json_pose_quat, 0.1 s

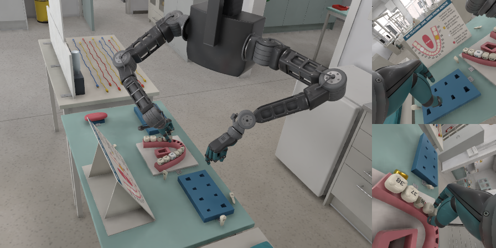R 287 -57 58, -25 40 -88, -85 -53 -1, 13, tips 15 27 125, 15 65 126, 7 45 63, -10 43 56. L 413 272 172, 0 1 -100, -87 49 0, 28, tips 15 -17 124, 15 -77 125, 6 -43 74, -10 -40 66. Base. Camera 1443 750 1082, -71 -44 -55, -58 81 9
{"right": {"position": [0.287, -0.057, 0.058], "rotation": [0.121, -0.850, 0.468, 0.211], "gripper": 0.013, "thumb": [0.015, 0.027, 0.125], "index": [0.015, 0.065, 0.126], "middle": [0.007, 0.045, 0.063], "ring": [-0.010, 0.043, 0.056]}, "left": {"position": [0.413, 0.272, 0.172], "rotation": [0.003, -0.505, 0.863, 0.001], "gripper": 0.028, "thumb": [0.015, -0.017, 0.124], "index": [0.015, -0.077, 0.125], "middle": [0.006, -0.043, 0.074], "ring": [-0.010, -0.040, 0.066]}, "base": [0.000, 0.000, 0.000]}

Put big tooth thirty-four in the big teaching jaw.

{"right": {"position": [0.287, -0.056, 0.058], "gripper": 0.018, "thumb": [0.015, 0.024, 0.125], "index": [0.015, 0.069, 0.126], "middle": [0.007, 0.043, 0.069], "ring": [-0.010, 0.042, 0.061]}, "left": {"position": [0.414, 0.273, 0.172]}}
